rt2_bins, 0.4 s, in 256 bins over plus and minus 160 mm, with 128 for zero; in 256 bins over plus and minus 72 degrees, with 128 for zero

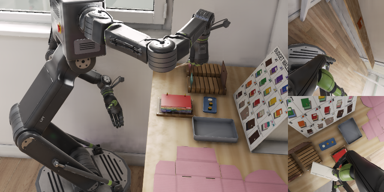R 438 -288 997, 12 75 -64, -4 -64 -76, 0, tips 14 42 124, 16 53 125, 7 46 63, -10 42 56, -22 42 51. L 175 -24 607, -40 -91 -8, -52 16 84, 96, tips 15 12 123, 21 -106 124, 4 -106 125, -13 -107 122, -28 -104 102. Base. Camera -338 -1427 1616, 37 78 -51, 91 -41 3

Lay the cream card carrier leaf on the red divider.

0 82 98 109 148 130 106 255 128 128 128 128 128 128 128 128 128 128 128 128 128 128 128 128 128 128 128 128 128 0 128 128 128 128 128 128 128 128 128 128 128 128 128 128 128 128 128 128
